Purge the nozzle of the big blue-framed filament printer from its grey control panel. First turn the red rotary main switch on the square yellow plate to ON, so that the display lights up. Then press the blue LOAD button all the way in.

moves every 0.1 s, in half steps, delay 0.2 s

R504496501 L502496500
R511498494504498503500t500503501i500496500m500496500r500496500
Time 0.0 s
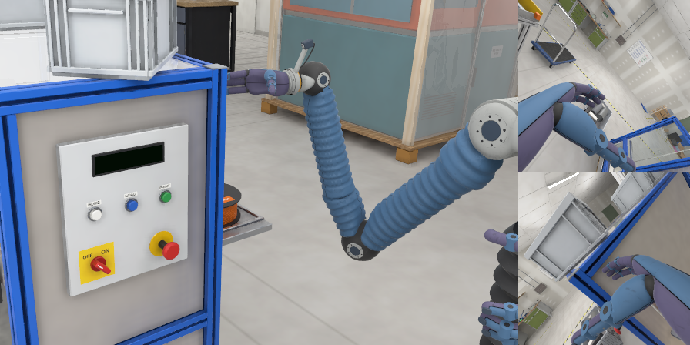C521 R496579584463504407407502537116t515473639i523611642m506611642r489611637e582691625 L576591407405505531529475593116t515527639i523389642m506389642r489389637e692689394

R524504488507494507500t500506502i500493500m500493500r500493500
R541510476512490514500t500509502i500491500m500490500r500490500 L504498499
R556518467515486519500t500510501i500490500m500490500r500490500
R570526457520482524500t500508503i500490500m500490500r500490500
R578532448525476531500t500508501i500490500m500490500r500490500
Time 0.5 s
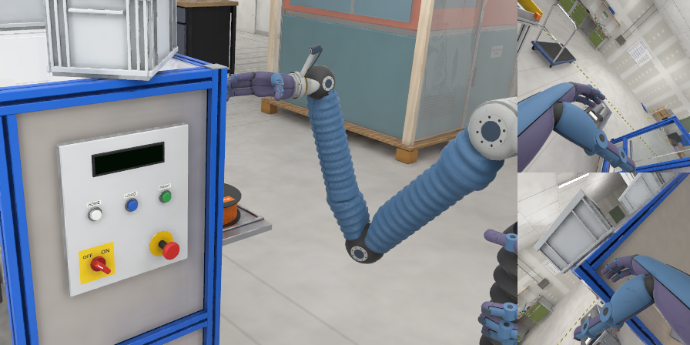C521 R504582579469508405405491530101t515483641i523600642m506600642r490600637e588695624 L576591407405505531529475593116t515527639i523389642m506389642r489389637e692689394

R577540442525472535500t500511500i500490500m500490500r500490500
R568548435525468535500t500512499i500490500m500489500r500490500e558538469
R555558430524468537500t500504499i500489500m500489500r500490500e555538461
R539568427522472536500t500503500i500489500m500490500r500489500e554538456
R521576426521480534500t500504498i500490500m500490500r500489500e554536455
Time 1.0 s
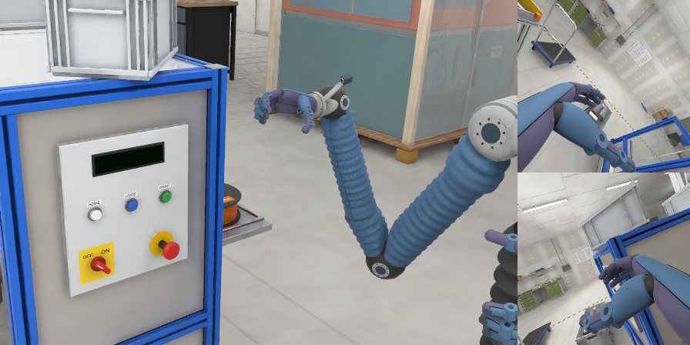C521 R523595563488524404409458501072t515496645i523582642m506582642r490583637e603704618 L576591407405505531529475593116t515527639i523389642m506389642r489389637e692688394

R504578428521488532500t500507499m500494500r500490500e552532454
R487578431524498528500t500506501i500495500m500495500r500495500
R475578433526508527500t500508501i500496500m500496500r500497500
R464574435529516523500t500509501i500497500
R454570435531522521500i500499500m500499500e518514467
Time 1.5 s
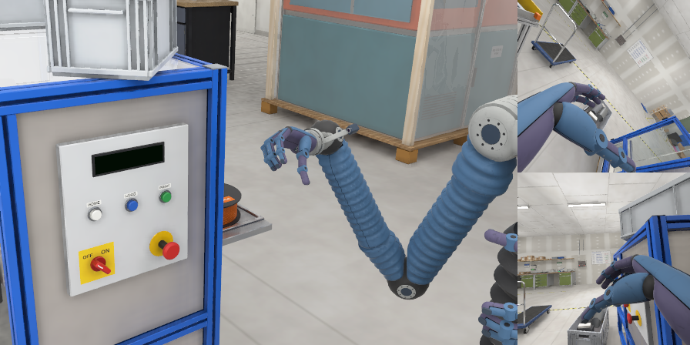C521 R522617544486540410424437484052t515504644i523570642m506571642r490570637e616712608 L576591407405505531529475593116t515527639i523389642m506389642r489389637e692688394

R446564436535524520500t500510501i499493498m500496499e500510465
R440560437539526519500t500501500i500499500m500499500e486506465
R434554438543526520500t500502500e470502464
R429552439546524518500e458500462
R425546439548522514500e442494460
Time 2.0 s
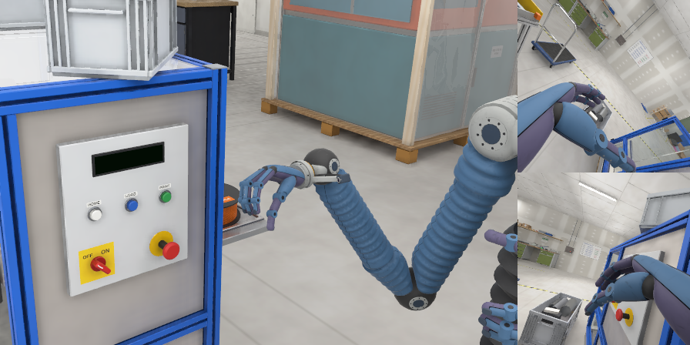C521 R505637528460562433433430476040t515513644i523567642m506568642r490570637e615714599 L576591407405505531529475593116t515527639i523389642m506389642r489389637e692688394

R421544440553522513500i500501500e432490458
R417538439555522513500e422482458
R415536441559520512500e414478459
R416532443561518510500
R418528445561516508500
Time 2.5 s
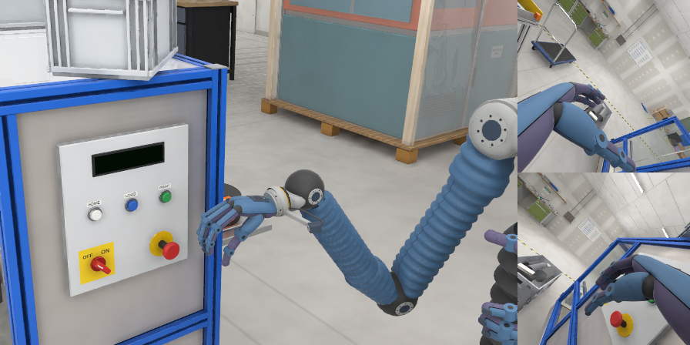C521 R483651514442578476435438456040t515514644i523569642m506568642r490570637e597711589 L576591407405505531529475593116t515527639i523389642m506389642r489389637e692688394

R424522448564514507500
R429518453564514505500
R436514461564512503500
R443512466563508501500
R448508471563504499500
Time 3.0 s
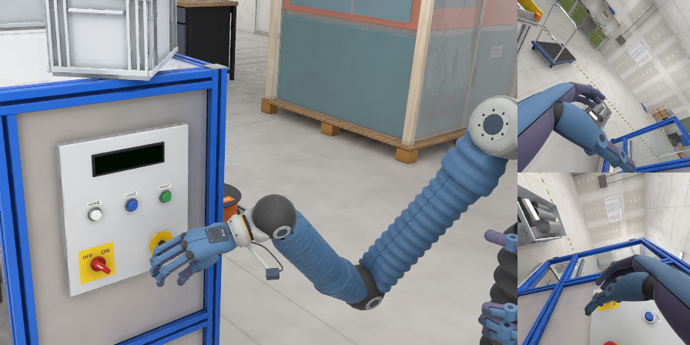C521 R463658504438573530431468436040t515514644i523569642m506568642r490570637e572699580 L576591407405505531529475593116t515527639i523389642m506389642r489389637e692688394

R454506474563502497500
R459502479564498495500
R464502484562496492500
R467500488561494490500
R473498491561492488500
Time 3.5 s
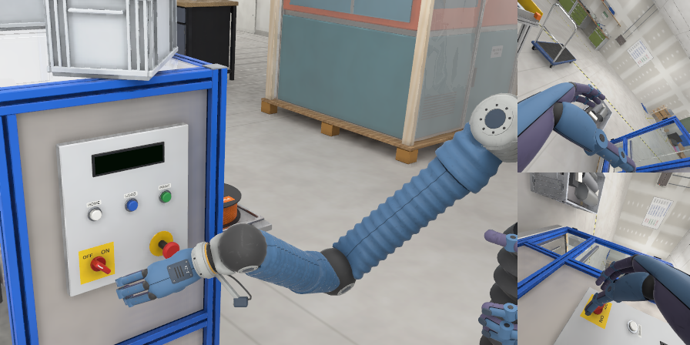C521 R450659500441545567430511430040t515514644i523569642m506568642r490570637e554685574 L576591407405505531529475593116t515527639i523389642m506389642r489389637e692688394

R477496494561490486500
R478496496560490484500
R480496497554490483500
R484494499547492486500
R490494500537494488500
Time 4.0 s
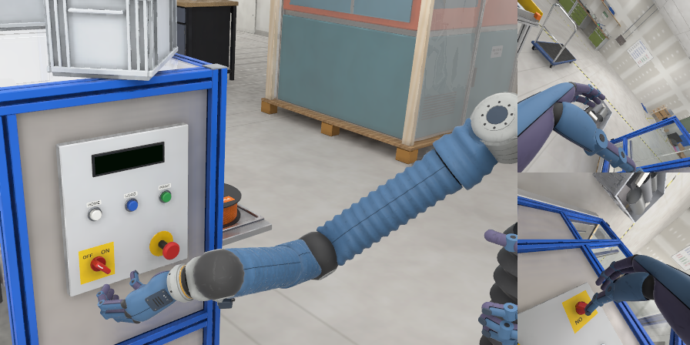C521 R443658499438512578440556443040t515514644i523569642m506568642r490570637e543674572 L576591407405505531529475593116t515527639i523389642m506389642r489389637e692688394

R494494501524496492500
R498494500513496494500
hold
hold
R502496500
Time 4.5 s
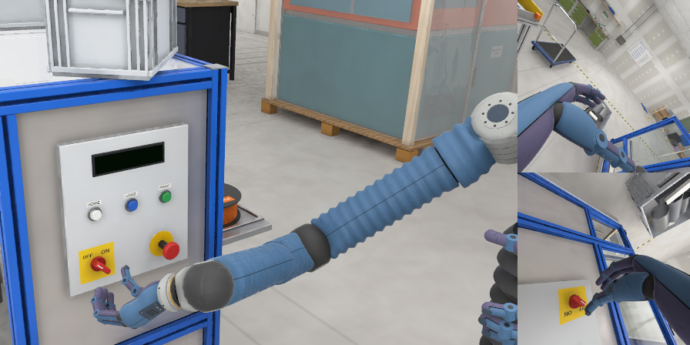C521 R441657499436500576446571454040t515514644i523569642m506568642r490570637e540670571 L576591407405505531529475593116t515527639i523389642m506389642r489389637e692688394

hold
hold
hold
R504492501
R504490501
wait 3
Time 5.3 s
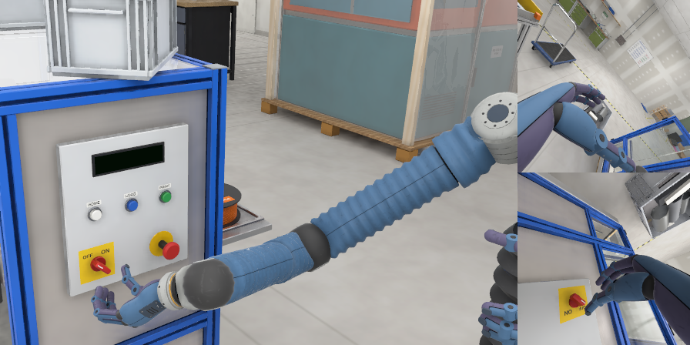C521 R441657499436500576446571454040t515514644i523569642m506568642r490570637e540670571 L576591407405505531529475593116t515527639i523389642m506389642r489389637e692688394

R494496511t500502500i500498500m500498500r500498500
R483498528t500505500i500495500m500495500r500495500
R472500544502502500500t500505500i500495500m500495500r500495500
R465500551t500505500i500495500m500495500r500495500
R465498549t500505500i500495500m500495500r500495500
R473496540t499505500i500495500m500495500r500495500
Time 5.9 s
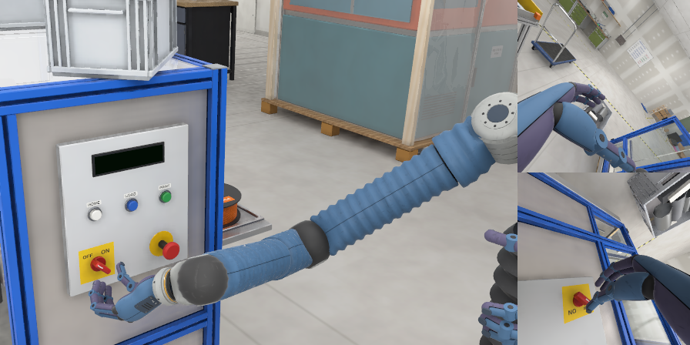C521 R436657505436500577446571455029t515519644i523564642m506563642r490564637e539669576 L576591407405505531529475593116t515527639i523389642m506389642r489389637e692688394

R481496527t499505500i500495500m500495500r500495500
R486496520t500505500i500495500m500495500r500495500
R492496511t500504500i500495500m500495500r500495500
Rt500499500i500495500m500495500r500495500
Ri500498500m500500499r500495500
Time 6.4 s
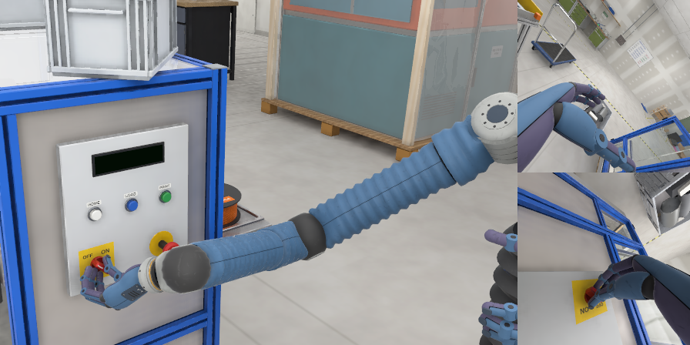C521 R430657514436500577446571455015t514525644i523556642m506555642r490556637e538667581 L576591407405505531529475593116t515527639i523389642m506389642r489389637e692688394

Rt501517500i499493497m500496498r500495500
Rt503536496i497485493m500492496r500497500
R502496502497500504500t504550490i496479488m500488494
R500496502490500512500t504547490m499488494
R500498500480500525500i496478488
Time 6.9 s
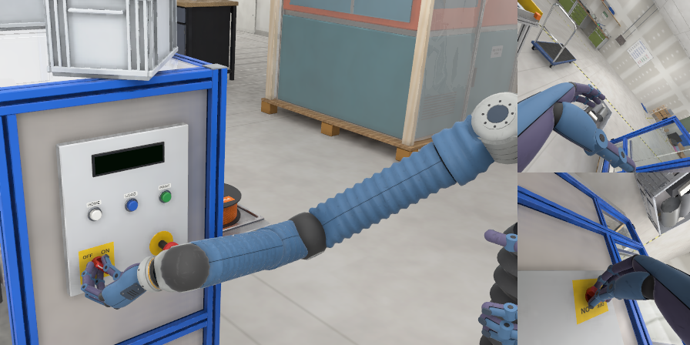C521 R430657514436500577446571455011t514528645i523553642m506554642r490549638e539667581 L576591407405505531529475593116t515527639i523389642m506389642r489389637e692688394

R498498500464502547500t505544490m499486493
R498498502448502566500 L502496500
R498498502438502579500
R498498500433502584500t508544491i493481490m499484492e541544509
R498496500435502584500
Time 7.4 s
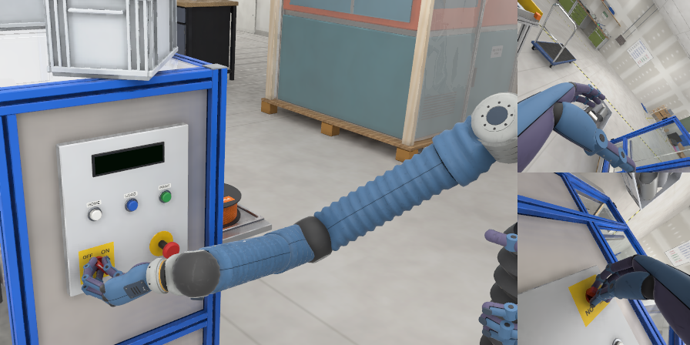C521 R430657514436501577426528438009t512529645i527552641m507556642r490549638e546676587 L576591407405505531529475593116t515527639i523389642m506389642r489389637e692688394

R498496500438502581500
R498496500440500577500e516522466
R498494500445500572500t509544490i493480490
R498494498456502557500
R498492498467502541500
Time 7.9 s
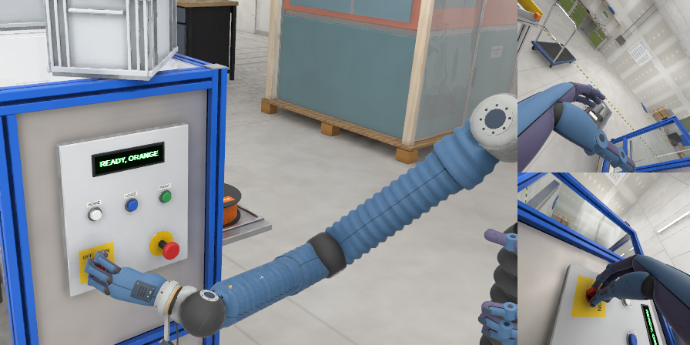C521 R430658514436500576438441448009t513530645i525552641m507556642r490549638e553683584 L576591407405505531529475593116t515527639i523389642m506389642r489389637e692688394

R498490500482502523500
R498490500
hold
R498490500498502502500t511544490i497479489
hold
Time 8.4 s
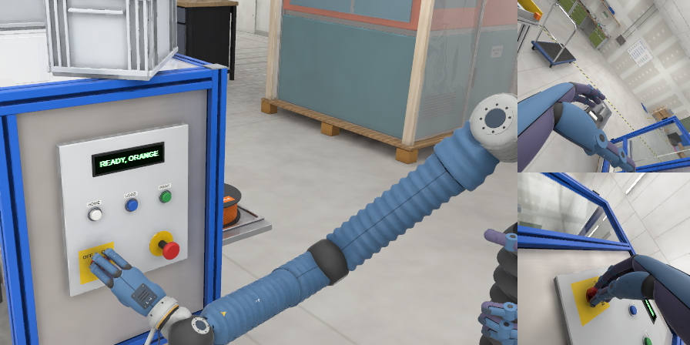C521 R430658514435499576456419462009t512530645i522553642m507555642r490549638e553684579 L576591408405505531529475593116t515527639i523389642m506389642r489389637e692688394

Rt510538493i498482491m498487494
R501490496t504516499i500492497m499494498
R505490493t500501500i501500500m501500500
R510490488t500500501i500501500m501500500r500501500
R518488481t500501500i499501500m500501499r500502500
R528478476500502498500t500501500i499501500m500501499r500502500
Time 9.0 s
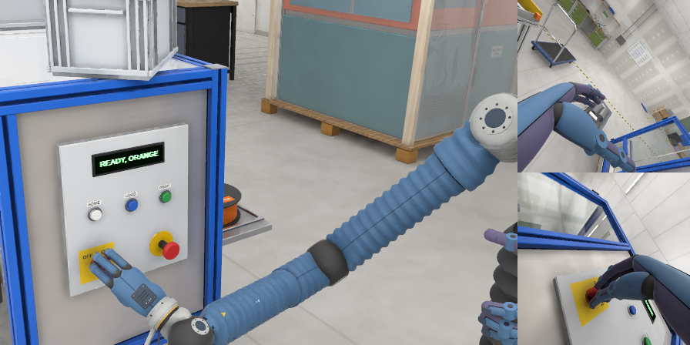C521 R431658513436499577456418463013t512527645i522553642m507556643r490550638e553684578 L576591408405505531529475593116t515527639i523389642m506389642r489389637e692688394

R541464476503500496500t500499500i500503500m500503500r500503500
R549440488505500495500t501494500i500507500m500506500r500507500e502500511
R548416504508500491500t502490499i501511500m500509500r500511500e498494524
R543402520508500489500t502490499i501510500m499508500r500514500e495490532
R538404529508500489500e492490533
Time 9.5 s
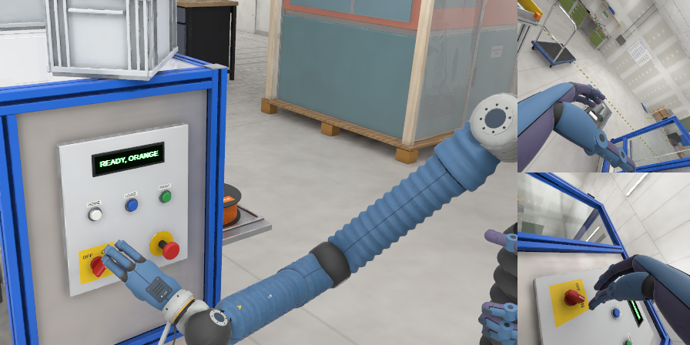C521 R440646509436500577452422460026t513521645i522561642m507563642r490558638e554685580 L576591408405505531529475593116t515527639i523389642m506389642r489389637e692688394

R526410535508500491500e488486534
R515418541507500493500t501499500
R499444542507500495500
R483474540
R480492531
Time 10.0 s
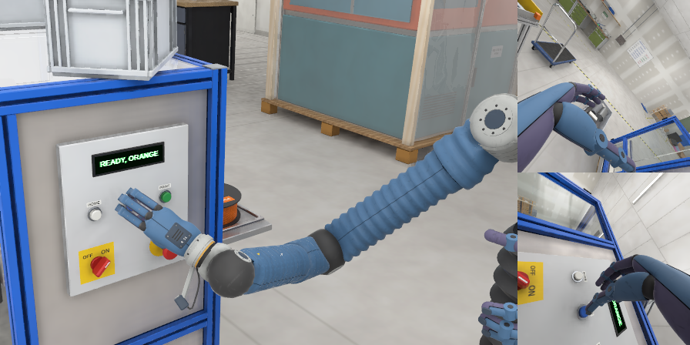C521 R445626519435500576446429455037t515515644i522567642m506567642r490568638e551681590 L576591408405505531529475593116t515527639i523389642m506389642r489389637e692688394

R484494520
R490496512
R494496513
R496496510
hold
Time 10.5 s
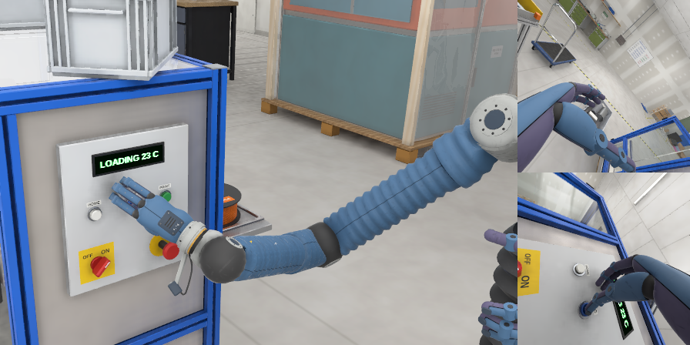C521 R441625524436500576446429454038t515515644i522567642m506567642r490568638e551679594 L576591407405505531529475593116t515527639i523389642m506389642r489389637e692688394

Rt500501500
L502496500
R499496506t500499500i501502500m500502500r500502500
R509496493500500500500t500495500i501505500m500505500r500505500
R522496477t500490499i500508500m500508500r500508500e501504482
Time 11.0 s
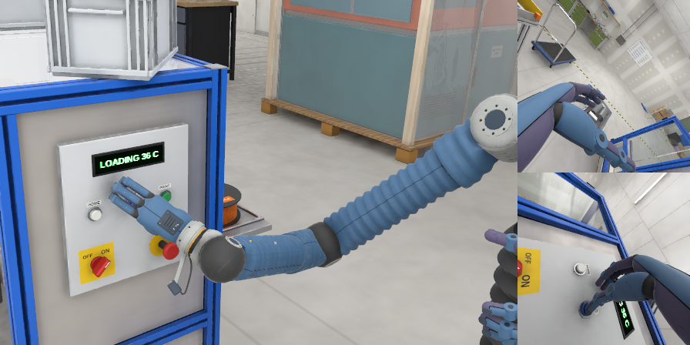C521 R441625524436500577446429455038t515515644i523568642m506568642r490569638e551680594 L576591407405505531529475593116t515527639i523389642m506389642r489389637e692688394

R543496451t500485498i500510500m500510500r500510500e504510466
R561494429t500487498i500510500m500510500r500510500e507518448
R571494417t500490498i500510500m500510500r500510500e509522437
R569494418t500492498i500510500m500510500r500510500e509520435
R555494436t500491500i500511500m500511500r500510500 L502496500
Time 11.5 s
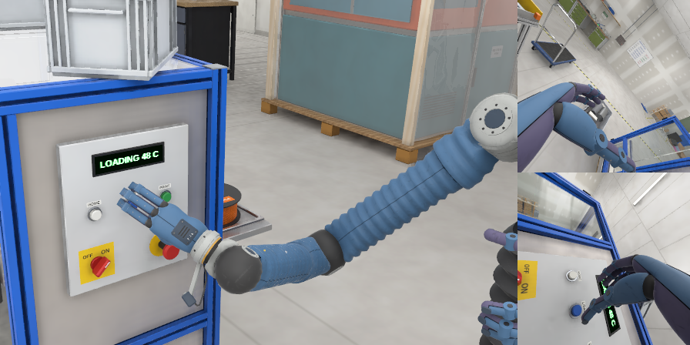C521 R453626511436500576446429455070t515498642i523583642m506583642r489584638e552683584 L576591407405505531529475593116t515527639i523389642m506389642r489389637e692688394

R540496456t500491501i500511500m500511500r500511500
R522496477t500489500i500511500m500510500r500511500
R510496490t500489498i500510500m500510500r500510500
Rt500489497i500510500m500510500r500510500
Rt500490497i500510500m500510500r500510499
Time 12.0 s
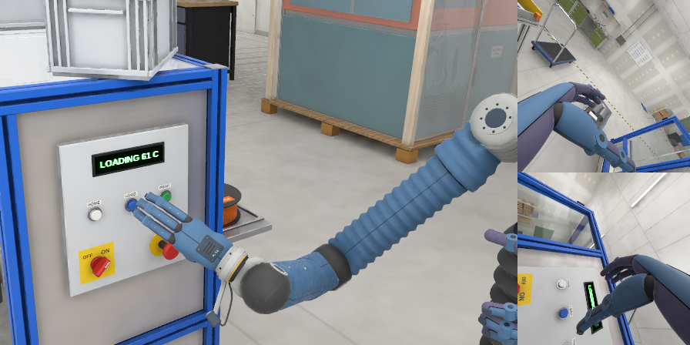C521 R461625500436500577446429455103t515483642i523601642m506601642r489602638e554686576 L576591407405505531529475593116t515527639i523389642m506389642r489389637e692688394

Rm500507500
Rr500503500
R502496500
hold
hold
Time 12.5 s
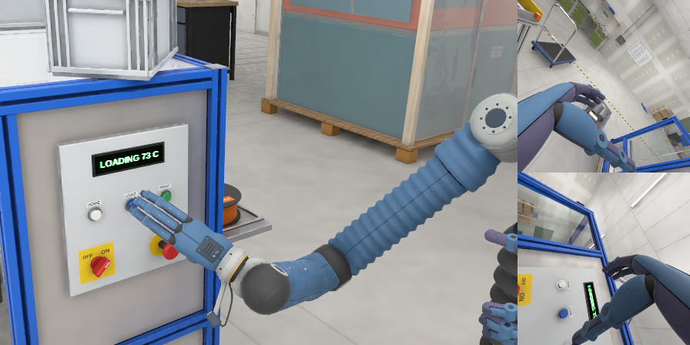C521 R461625500436500577446429455116t515473639i523611642m506611642r489612638e554686576 L576591407405505531529475593116t515527639i523389642m506389642r489389637e692688394

hold
hold
hold
hold
hold
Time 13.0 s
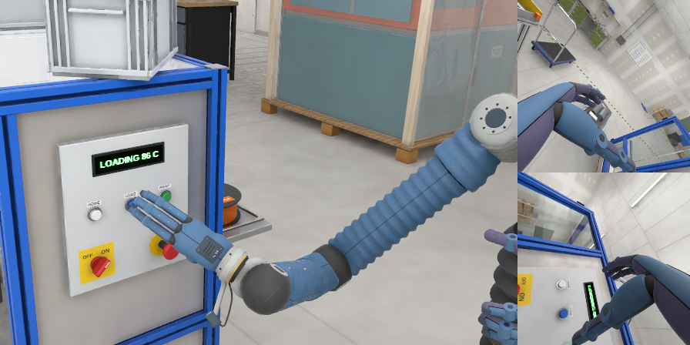C521 R461625500436500577446429455116t515473639i523611642m506611642r489612638e554686576 L576591407405505531529475593116t515527639i523389642m506389642r489389637e692688394

hold
hold
hold
hold
hold
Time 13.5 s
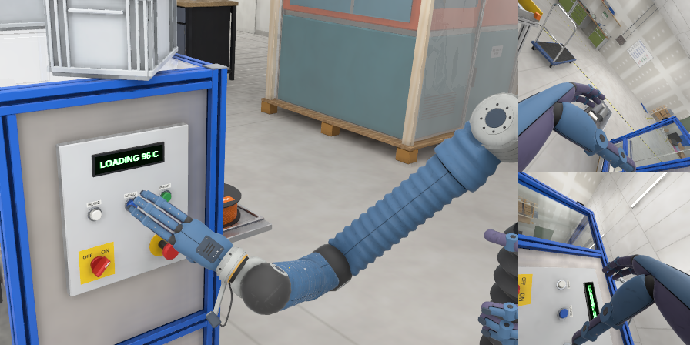C521 R461625500436500577446429455116t515473639i523611642m506611642r489612638e554686576 L576591407405505531529475593116t515527639i523389642m506389642r489389637e692688394

done
